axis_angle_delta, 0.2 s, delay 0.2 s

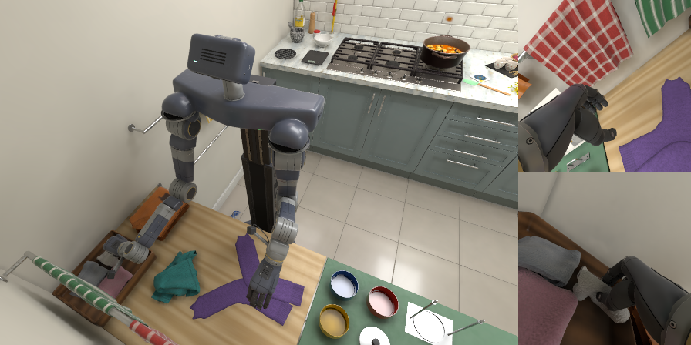R 509 -421 843, 0 -41 -91, 0 -91 41, 6, tips 15 34 124, 22 55 126, 5 55 127, -13 49 122, -28 49 110. L 429 252 1003, 18 -2 -98, -98 8 -18, 47, tips 15 -16 125, 21 -78 125, 4 -78 125, -13 -78 122, -28 -80 109. Base. Camera 650 420 1899, -58 -33 -75, -44 90 -6

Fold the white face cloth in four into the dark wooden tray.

right position: 0.0 -0.1 -0.1; rotation: -0.93 0.34 0.10 0.1; gripper: 0.1; thumb: 0.3 2.3 -0.8; index: -0.1 -1.4 -0.6; middle: 0.0 -1.0 -0.5; ring: 0.0 -0.1 -0.1; little: 0.0 0.0 0.0
left gripper: 4.7; thumb: 0.0 0.1 0.0; index: 0.0 0.0 0.0; middle: 0.0 0.0 0.0; ring: 0.0 0.1 -0.1; little: -0.1 0.1 0.0
base: 0.0 0.0 0.0
